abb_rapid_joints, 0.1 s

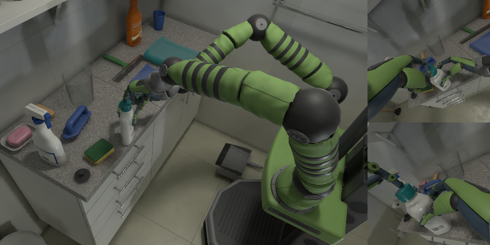R joints -6 64 28 87 -10 -18 35, 720 250 113, 2 90 -43, 100 -2 1, 47, tips 15 12 147, 23 73 144, 6 75 144. L joints 18 16 26 105 -54 34 39, 649 272 220, -1 0 -100, -100 -3 1, 0, tips 35 -91 109, 30 -119 143, 5 -30 68. Torso joints 465. Camera 298 838 922, 22 -63 -74, -89 -45 12
T_ROB_R: MoveAbsJ [-6.1,64.0,27.8,86.9,-10.1,-18.5,34.8], vmax, fine, tool0;
T_ROB_R: g_MoveTo 46.7;
T_ROB_R: Set_thumb [15.1,12.0,147.1];
T_ROB_R: Set_index [23.0,72.8,143.6];
T_ROB_R: Set_middle [6.1,74.6,143.5];
T_ROB_L: MoveAbsJ [17.7,16.1,25.6,105.2,-53.8,34.0,38.6], vmax, fine, tool0;
T_ROB_L: g_MoveTo 0.0;
T_ROB_L: Set_thumb [34.7,-91.3,108.5];
T_ROB_L: Set_index [29.8,-119.1,143.4];
T_ROB_L: Set_middle [5.3,-29.9,67.6];
Set_torso [465.0];

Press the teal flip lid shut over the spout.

T_ROB_R: MoveAbsJ [-6.1,64.0,27.8,86.9,-10.1,-18.4,34.8], vmax, fine, tool0;
T_ROB_R: g_MoveTo 31.7;
T_ROB_R: Set_thumb [16.0,23.6,147.8];
T_ROB_R: Set_index [21.9,62.1,141.0];
T_ROB_R: Set_middle [6.0,68.1,141.8];
T_ROB_L: MoveAbsJ [17.5,16.5,24.9,105.8,-55.1,33.0,39.8], vmax, fine, tool0;
T_ROB_L: Set_thumb [34.6,-91.4,108.4];
T_ROB_L: Set_index [29.8,-119.2,143.4];
T_ROB_L: Set_middle [5.4,-29.4,68.2];
